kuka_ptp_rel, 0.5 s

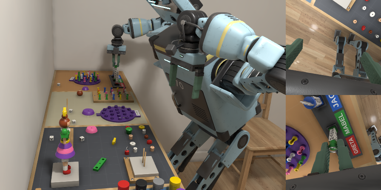R joints 99 136 -82 114 101 -77 98, 134 -644 110, 0 0 -100, -86 51 0, 16. L joints 156 60 -88 132 126 -102 76, 321 244 280, 0 0 -100, 0 -100 0, 110. Torso joints 365. Base. Camera 892 926 576, -49 -80 -35, -86 50 8

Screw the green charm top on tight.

R: PTP_REL {A1 -5.61, A2 0.44, A3 0.72, A4 -0.14, A5 2.95, A6 4.00, A7 57.70}
R: GRIP(10.1)
L: PTP_REL {A1 -0.14, A2 0.12, A3 -0.09, A4 0.14, A5 -0.14, A6 0.10, A7 -0.04}
SET_torso({t1 1.0})
